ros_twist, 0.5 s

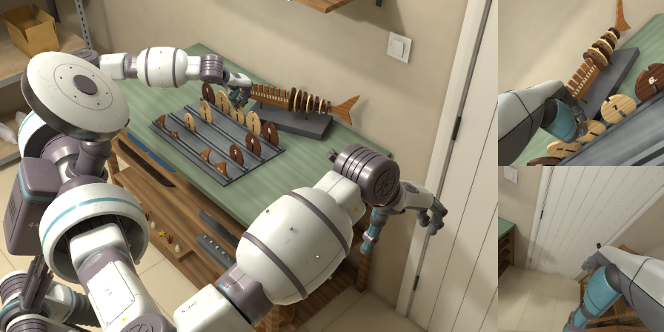R 616 -560 516, 0 0 -100, 100 0 0, 119, tips 21 -14 152, 30 130 154, 6 130 155. L 734 539 112, 0 19 -98, -96 -28 -6, 1, tips 21 -46 153, 29 -68 154, 6 -68 155. Base. Camera 57 -1144 1360, 29 70 -65, 91 -41 -3

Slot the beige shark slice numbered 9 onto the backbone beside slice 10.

right_twist: {linear: {x: 0.000, y: 0.000, z: 0.000}, angular: {x: 0.00, y: 0.00, z: 0.00}}
right_gripper: {position: 0.119}
right_thumb: {thumb_x: 0.000, thumb_y: 0.000, thumb_z: 0.000}
right_index: {index_x: 0.000, index_y: 0.000, index_z: 0.000}
right_middle: {middle_x: 0.000, middle_y: 0.000, middle_z: 0.000}
left_twist: {linear: {x: -0.001, y: -0.005, z: 0.104}, angular: {x: 0.00, y: 0.00, z: -0.15}}
left_gripper: {position: 0.000}
left_thumb: {thumb_x: 0.000, thumb_y: 0.000, thumb_z: 0.000}
left_index: {index_x: 0.001, index_y: 0.003, index_z: -0.002}
left_middle: {middle_x: 0.001, middle_y: 0.003, middle_z: 0.000}
cmd_vel: {linear: {x: 0.000, y: 0.000}, angular: {z: 0.000}}
